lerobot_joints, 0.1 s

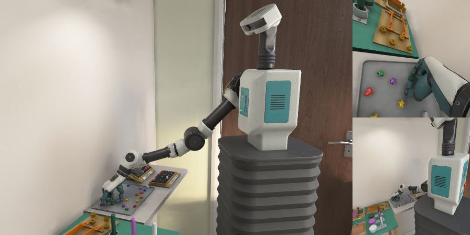R joints 36 7 38 -142 44 127, 615 -140 823, 4 2 -100, 87 49 4, 11, tips 18 28 106, 18 66 107, 6 43 74, -10 40 66, -21 39 59. Torso joints 453. Base. Camera 457 1011 1445, -11 -97 -19, -99 12 0
{"j1.pos": 35.9, "j2.pos": 7.4, "j3.pos": 37.6, "j4.pos": -142.1, "j5.pos": 44.3, "j6.pos": 127.3, "grip.pos": 12, "thumb_x.pos": 17.7, "thumb_y.pos": 28.4, "thumb_z.pos": 106.1, "index_x.pos": 17.5, "index_y.pos": 66.1, "index_z.pos": 107.5, "middle_x.pos": 6.1, "middle_y.pos": 43.3, "middle_z.pos": 74.0, "ring_x.pos": -9.7, "ring_y.pos": 40.2, "ring_z.pos": 66.0, "little_x.pos": -21.0, "little_y.pos": 39.2, "little_z.pos": 59.3, "t1.pos": 453.2, "forward.pos": 0.0, "left.pos": 0.0, "turn_left.pos": 0.0}

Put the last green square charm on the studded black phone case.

{"j1.pos": 35.9, "j2.pos": 7.3, "j3.pos": 37.2, "j4.pos": -142.0, "j5.pos": 44.0, "j6.pos": 127.0, "grip.pos": 4, "thumb_x.pos": 17.7, "thumb_y.pos": 33.3, "thumb_z.pos": 106.1, "index_x.pos": 18.5, "index_y.pos": 61.2, "index_z.pos": 107.5, "middle_x.pos": 6.1, "middle_y.pos": 43.4, "middle_z.pos": 73.4, "ring_x.pos": -9.8, "ring_y.pos": 40.2, "ring_z.pos": 66.1, "little_x.pos": -20.8, "little_y.pos": 39.3, "little_z.pos": 59.4, "t1.pos": 453.2, "forward.pos": 0.0, "left.pos": 0.0, "turn_left.pos": 0.0}
